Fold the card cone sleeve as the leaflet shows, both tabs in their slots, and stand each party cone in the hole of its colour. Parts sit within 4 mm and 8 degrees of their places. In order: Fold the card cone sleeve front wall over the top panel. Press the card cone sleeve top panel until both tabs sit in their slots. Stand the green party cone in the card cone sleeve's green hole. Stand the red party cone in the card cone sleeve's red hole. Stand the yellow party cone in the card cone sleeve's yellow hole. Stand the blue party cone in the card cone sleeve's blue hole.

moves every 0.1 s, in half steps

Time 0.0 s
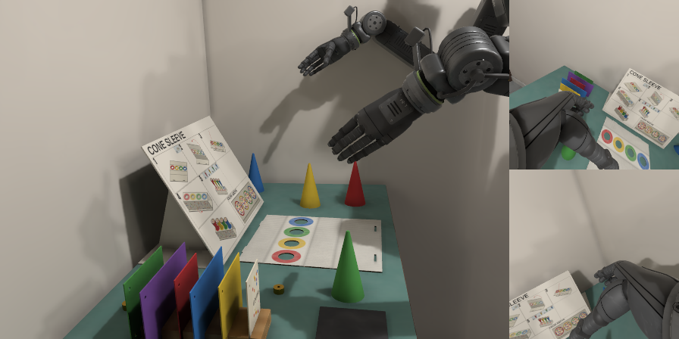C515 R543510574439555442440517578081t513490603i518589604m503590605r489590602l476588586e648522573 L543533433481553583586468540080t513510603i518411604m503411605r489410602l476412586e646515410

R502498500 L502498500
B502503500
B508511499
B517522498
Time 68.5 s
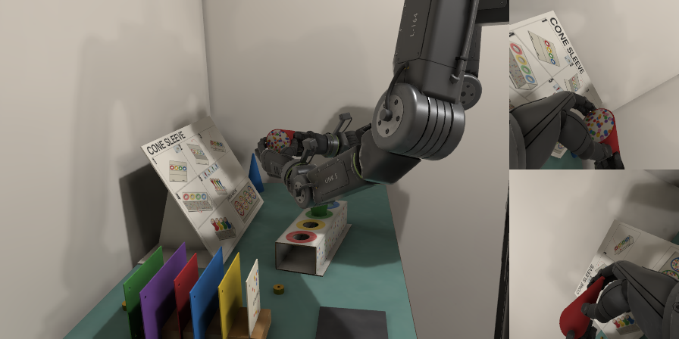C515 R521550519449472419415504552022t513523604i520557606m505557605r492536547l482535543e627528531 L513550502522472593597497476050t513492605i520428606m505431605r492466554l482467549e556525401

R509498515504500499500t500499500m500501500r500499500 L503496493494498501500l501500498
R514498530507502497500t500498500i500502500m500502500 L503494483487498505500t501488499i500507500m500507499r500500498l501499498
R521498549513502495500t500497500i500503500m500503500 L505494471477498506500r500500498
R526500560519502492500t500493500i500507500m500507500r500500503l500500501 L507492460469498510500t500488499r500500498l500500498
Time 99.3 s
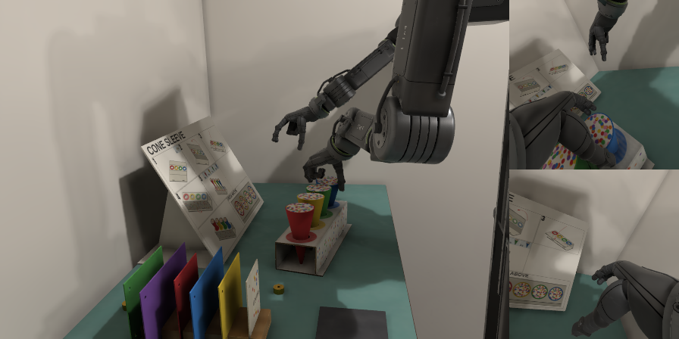C515 R522562562464592484423481561072t513497605i520581606m505582605r492534555l482533550e616485573 L542578510508596527574513434072t512503604i520419605m505418605r492466554l482467548e556529407

Ll500500501
Ll501501501
L502498498
L502486498
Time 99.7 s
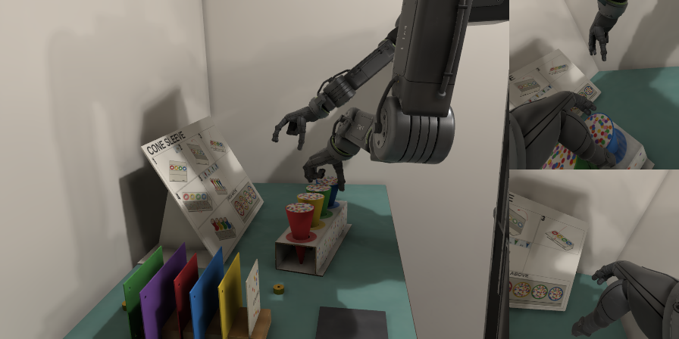C515 R522562562464592484423481561072t513497605i520581606m505582605r492534555l482533550e616485573 L542578510508596527574513434072t512503604i520419605m505418605r492466555l482467550e556529407

L502470498
L500450492500496502500
L501438486501492504500
L503442473503484506500
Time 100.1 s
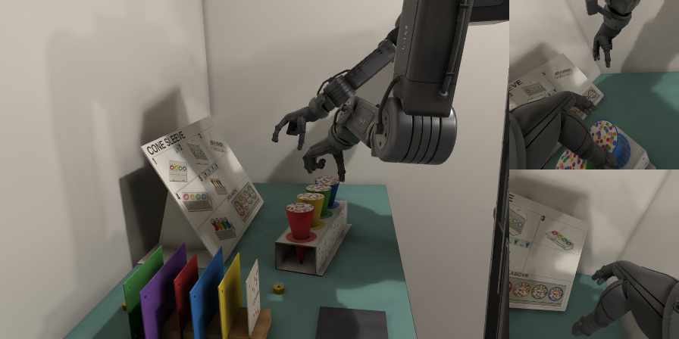C515 R522562562464592484423481561072t513497605i520581606m505582605r492534555l482533550e616485573 L541570509506596528575514436072t512503604i520418605m505418605r492466555l483468550e557529406

L503452463504476509500
L504460455504470511500e544502475
L505464452502466512500e547502477
L505466450502466512500
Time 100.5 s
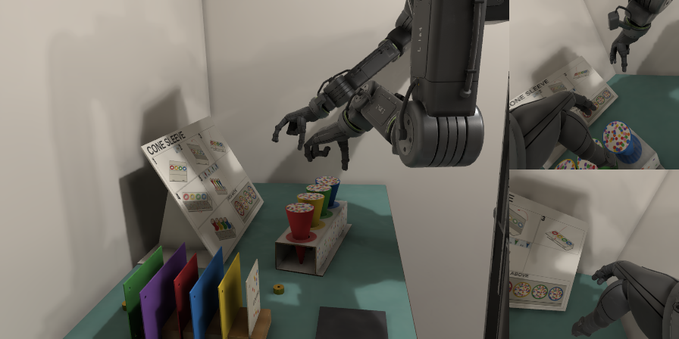C515 R522562562464592484423481561072t513497605i520581606m505582605r492534555l482533550e616485573 L542562502496595530584520449072t512503605i520418605m505418605r492466555l483468550e564529401

L503468453502468512500
L503474461502474512500
L503480471502480510500
L503490481501488506500
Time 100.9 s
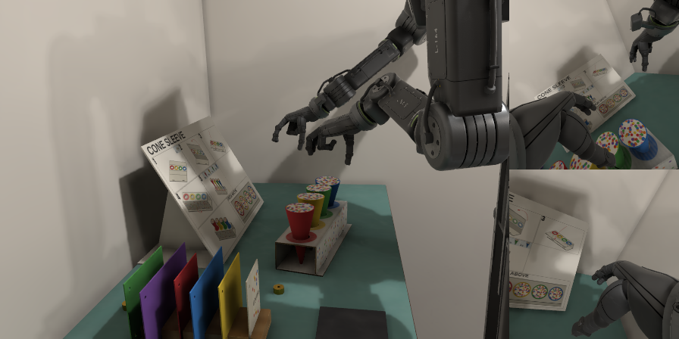C515 R522562562464592484423481561072t513497605i520581606m505582605r492534555l482533550e616485573 L541557495484594529590526464072t512503605i520418605m505418605r492466555l483468550e571529398

hold
L501498496500498500500
hold
hold
